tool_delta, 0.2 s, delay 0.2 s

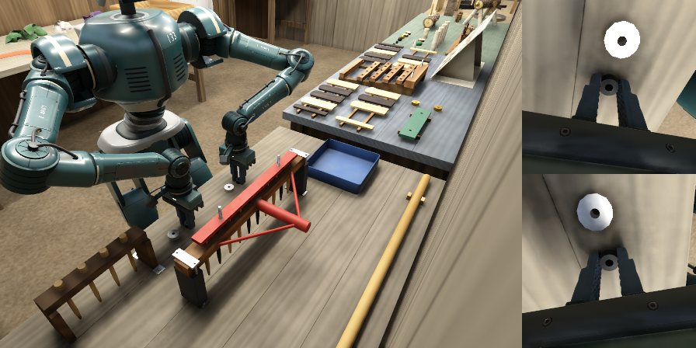R -214 687 664, 1 100 0, -82 1 57, 21. L -78 687 861, 1 100 1, -83 0 56, 21. Base. Camera 702, 0 61 79, 100 1 0

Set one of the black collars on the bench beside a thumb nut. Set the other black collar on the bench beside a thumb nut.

R500500501500500500511 L500500499500500500510 B500500500
